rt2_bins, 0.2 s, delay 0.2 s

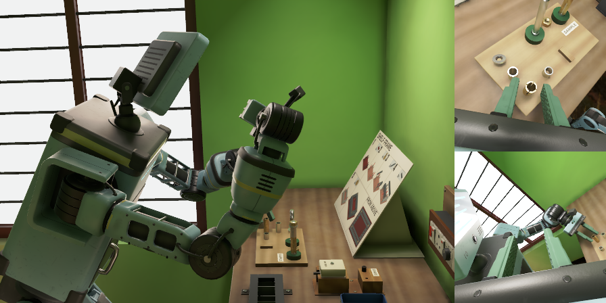R 468 -113 414, -26 95 -14, 82 14 -56, 40. L 479 157 56, 38 -53 -76, -81 -59 1, 34. Base. Camera 500 -1390 662, -8 97 -25, 100 7 -4

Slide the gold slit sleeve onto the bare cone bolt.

0 128 128 128 128 128 128 161 128 128 128 128 128 128 255 128 128 128
